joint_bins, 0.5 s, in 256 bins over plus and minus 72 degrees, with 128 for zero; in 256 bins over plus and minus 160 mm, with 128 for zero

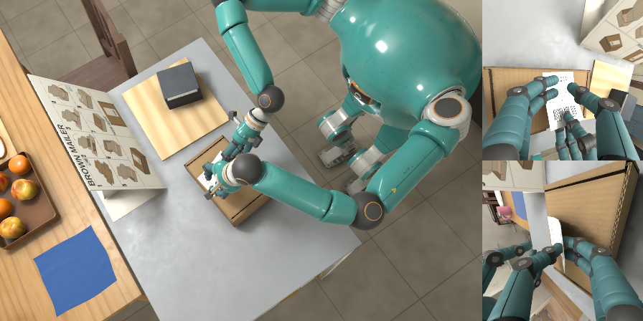R joints 141 54 -102 115 -121 67 97, 600 -37 898, 70 8 -71, -70 -8 -71, 0, tips 0 -7 145, 12 6 146, -12 7 146. L joints 113 42 -51 74 -100 80 -25, 670 -4 920, 30 -40 -87, 9 -89 44, 12, tips 0 16 145, 12 -14 147, -12 -14 147. Torso joints 327. Base. Camera 727 392 2018, -13 -34 -93, -83 55 -8

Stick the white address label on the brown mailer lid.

126 127 126 131 123 129 134 0 128 128 128 128 128 128 128 128 128 128 120 125 123 124 124 129 26 128 128 128 128 128 128 128 128 128 128 128 128 128
